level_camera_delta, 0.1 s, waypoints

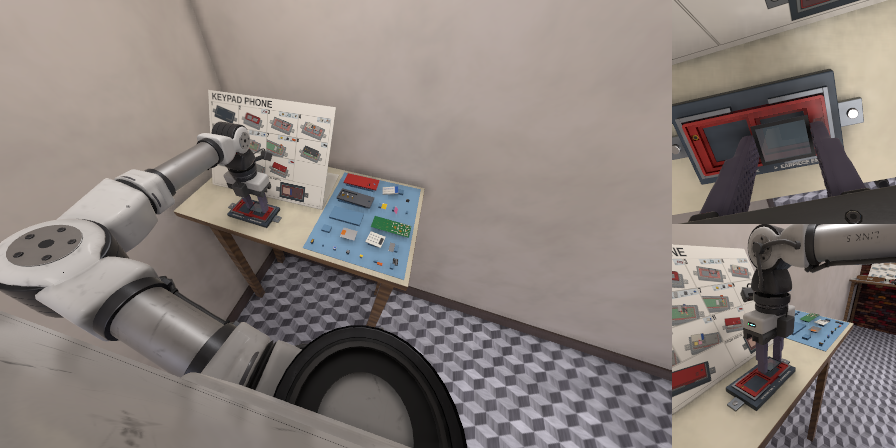R -242 492 485, -1 100 1, 94 1 -34, 44. Camera 530, 0 77 64, 100 0 0

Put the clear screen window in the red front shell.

R500501500499500499499
